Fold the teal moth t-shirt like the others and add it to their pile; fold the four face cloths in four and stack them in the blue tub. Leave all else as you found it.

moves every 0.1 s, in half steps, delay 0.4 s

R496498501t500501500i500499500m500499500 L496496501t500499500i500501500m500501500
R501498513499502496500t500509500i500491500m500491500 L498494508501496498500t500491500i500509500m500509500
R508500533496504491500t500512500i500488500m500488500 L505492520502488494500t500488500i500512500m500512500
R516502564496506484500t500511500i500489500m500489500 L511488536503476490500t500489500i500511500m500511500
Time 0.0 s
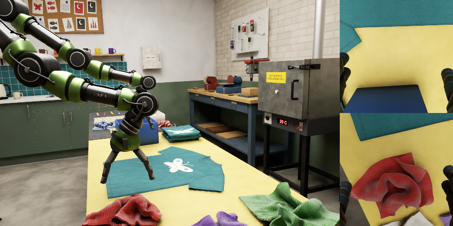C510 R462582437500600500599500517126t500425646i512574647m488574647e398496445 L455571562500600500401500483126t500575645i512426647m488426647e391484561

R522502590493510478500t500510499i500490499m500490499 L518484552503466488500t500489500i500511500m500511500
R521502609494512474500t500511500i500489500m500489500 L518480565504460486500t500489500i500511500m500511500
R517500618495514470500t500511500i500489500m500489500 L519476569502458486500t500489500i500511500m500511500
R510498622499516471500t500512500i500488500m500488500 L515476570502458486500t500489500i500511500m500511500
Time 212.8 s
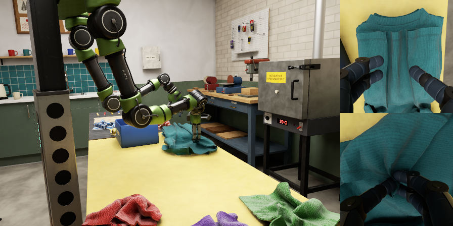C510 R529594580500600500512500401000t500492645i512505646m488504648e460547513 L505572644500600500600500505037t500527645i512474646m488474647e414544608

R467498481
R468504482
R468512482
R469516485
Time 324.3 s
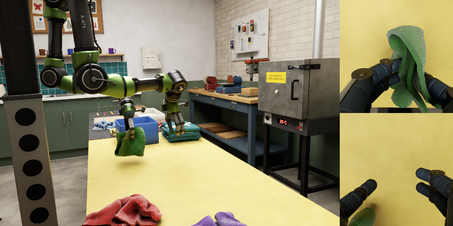C510 R502569528510599503546498411056t500463645i512536647m488536646e430505468 L450571542509600497535494406007t500527643i512504645m488501645e353503564

L502446564501456498500m500517490
L504456566498454499500
L503464570496454499500
L503468573496454499500t500479493
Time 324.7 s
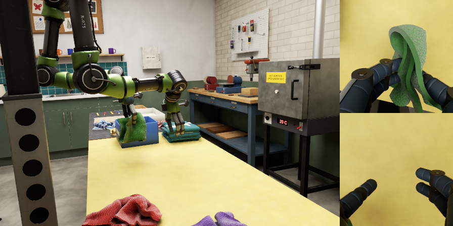C510 R502569528510599503546498411056t500463645i512536647m488536646e430505468 L451557551513599502557494418007t500527643i512504645m488501645e347501562

L504470575496454499500
L506470577496454499500
L505472578496454499500
L506472577496454499500
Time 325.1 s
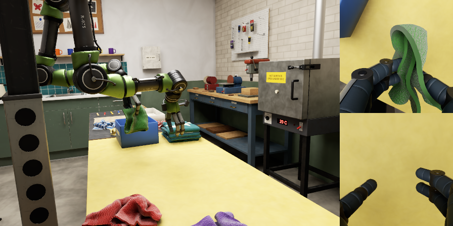C510 R502569528510599503546498411056t500463645i512536647m488536646e430505468 L451550561513599504574493433007t500526643i512504645m488501645e346501559

L506472577494454501500
L506474577494452501500
L504478575494452501500
L503482577497454501500
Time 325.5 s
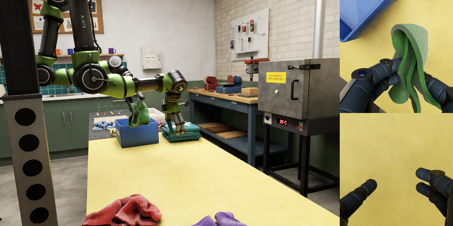C510 R502569528510599503546498411056t500463645i512536647m488536646e430505468 L452546574512599504589491455007t500526643i512504645m488501645e348501555

L504484583497460501500t500479493
L504488590497464501500
L504496597498466503500
L504500600498466503500m500518490
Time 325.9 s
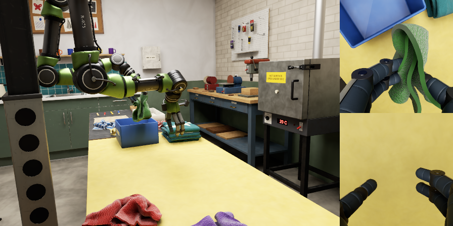C510 R502569528510599503546498411056t500463645i512536647m488536646e430505468 L454541588510599503598490481007t500526643i512504645m488501645e353503554

L505504603498464503500
L504508600498464503500
L504514597497462505500
L506528587497466505500
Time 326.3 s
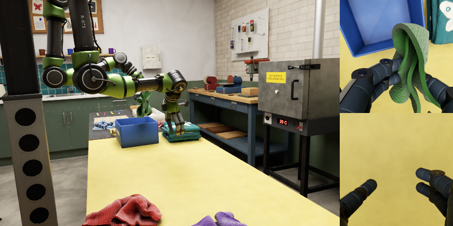C510 R502569528510599503546498411056t500463645i512536647m488536646e430505468 L455540605509600503599491506006t500526643i512504645m488501645e363505556

L510550567498478506500
L511570544498488506500
L512578525498496506500
L511572512499498504500
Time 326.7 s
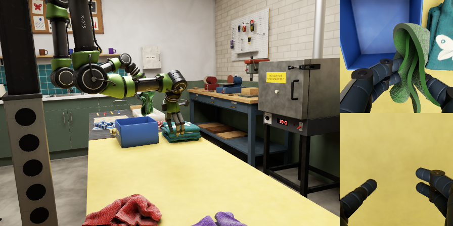C510 R502569528510599503546498411056t500463645i512536647m488536646e430505468 L456541620506600502597494524006t500526643i512504645m488501645e370505560

L509556504501500503500
L504540501501500503500
hold
L500508500
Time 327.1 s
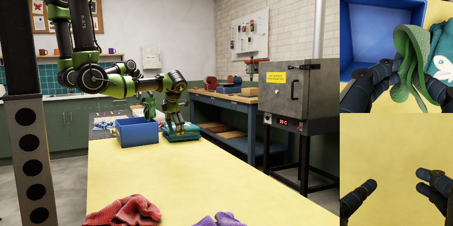C510 R502569528510599503546498411056t500463645i512536647m488536646e429505468 L458553630502600500594498534006t500526643i512504645m488501646e377505566

hold
hold
hold
hold
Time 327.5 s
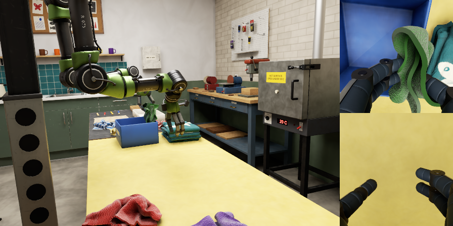C510 R502569528510599503546498411056t500463645i512536647m488536646e429505468 L459560630500600500594500534006t500526643i512504645m488501646e377505567

hold
hold
hold
hold
